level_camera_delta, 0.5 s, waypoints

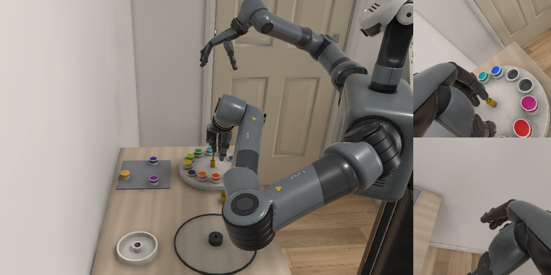R 57 348 1225, 0 100 0, -95 0 30, 96, tips 17 -13 122, 29 106 124, 6 107 125, -18 107 121. L 63 557 960, -3 100 0, 22 0 -98, 35, tips 16 -21 124, 26 -73 125, 6 -72 125, -13 -40 64. Base. Camera 666, 2 47 88, 100 -4 0

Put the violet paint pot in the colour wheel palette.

R500500500 L335508471501463498501t500500500i500500500m500500500r500500502 B500500500
